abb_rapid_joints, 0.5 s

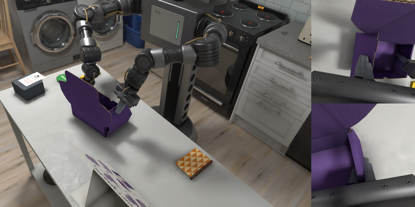R joints 92 11 -116 78 -58 -13 -22, 652 -119 19, 36 -1 -93, -2 -100 0, 9. L joints 103 24 -111 90 -53 1 -24, 637 127 131, 30 -26 -92, -7 -97 25, 0. Torso joints 676. Camera 1252 735 918, -63 -42 -65, -61 79 8
T_ROB_R: MoveAbsJ [91.7,10.7,-115.6,77.6,-58.1,-13.0,-21.6], vmax, fine, tool0;
T_ROB_R: g_MoveTo 9.2;
T_ROB_L: MoveAbsJ [102.6,23.7,-111.0,90.0,-53.3,1.4,-23.5], vmax, fine, tool0;
T_ROB_L: g_MoveTo 0.0;
Set_torso [676.3];

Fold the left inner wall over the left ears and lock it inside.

T_ROB_R: MoveAbsJ [90.9,10.8,-116.2,78.3,-56.4,-16.0,-21.2], vmax, fine, tool0;
T_ROB_R: g_MoveTo 0.1;
T_ROB_L: MoveAbsJ [101.7,23.6,-113.0,90.2,-49.5,-2.4,-25.0], vmax, fine, tool0;
T_ROB_L: g_MoveTo 54.9;
